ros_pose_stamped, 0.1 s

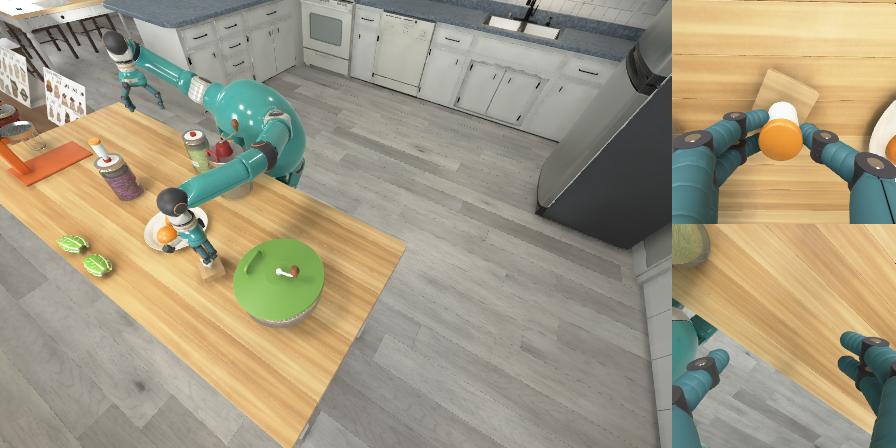R 323 -274 229, 0 0 -100, 71 -71 0, 95, tips 0 -57 146, 12 55 146, -12 55 146. L 635 401 101, 0 0 -100, 0 -100 0, 24, tips 0 20 145, 12 -20 147, -12 -22 147. Base. Camera 821 987 854, -55 -33 -77, -56 83 5
right_pose: {position: {x: 0.3227, y: -0.2735, z: 0.2294}, orientation: {x: 0.924, y: 0.381, z: 0.001, w: 0.001}}
right_gripper: {position: 0.0952}
right_thumb: {thumb_x: 0.0000, thumb_y: -0.0569, thumb_z: 0.1457}
right_index: {index_x: 0.0115, index_y: 0.0554, index_z: 0.1463}
right_middle: {middle_x: -0.0115, middle_y: 0.0554, middle_z: 0.1463}
left_pose: {position: {x: 0.6352, y: 0.4009, z: 0.1015}, orientation: {x: 1.000, y: 0.000, z: 0.002, w: 0.002}}
left_gripper: {position: 0.0243}
left_thumb: {thumb_x: 0.0000, thumb_y: 0.0204, thumb_z: 0.1454}
left_index: {index_x: 0.0115, index_y: -0.0205, index_z: 0.1469}
left_middle: {middle_x: -0.0115, middle_y: -0.0216, middle_z: 0.1466}
base: {forward: 0.0000, left: 0.0000, turn_left: 0.000}

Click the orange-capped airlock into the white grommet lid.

right_pose: {position: {x: 0.3224, y: -0.2735, z: 0.2294}, orientation: {x: 0.924, y: 0.381, z: 0.001, w: 0.001}}
right_thumb: {thumb_x: 0.0000, thumb_y: -0.0568, thumb_z: 0.1458}
right_index: {index_x: 0.0115, index_y: 0.0561, index_z: 0.1462}
left_pose: {position: {x: 0.6354, y: 0.3971, z: 0.1245}, orientation: {x: 1.000, y: 0.000, z: 0.001, w: 0.002}}
left_gripper: {position: 0.0095}
left_thumb: {thumb_x: 0.0000, thumb_y: 0.0132, thumb_z: 0.1434}
left_index: {index_x: 0.0115, index_y: -0.0137, index_z: 0.1448}
left_middle: {middle_x: -0.0115, middle_y: -0.0170, middle_z: 0.1451}
base: {forward: -0.0001, left: 0.0001, turn_left: 0.000}
